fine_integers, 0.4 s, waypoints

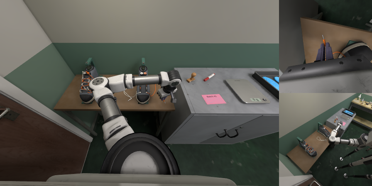R 640 -162 63, 15 2 -99, -41 91 -4, 5. Base. Camera 246 1 602, 63 1 -77, 1 -100 0
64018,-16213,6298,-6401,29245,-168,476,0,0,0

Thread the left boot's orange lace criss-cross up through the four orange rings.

64285,-15610,9082,-16114,24396,-446,0,3,11,0
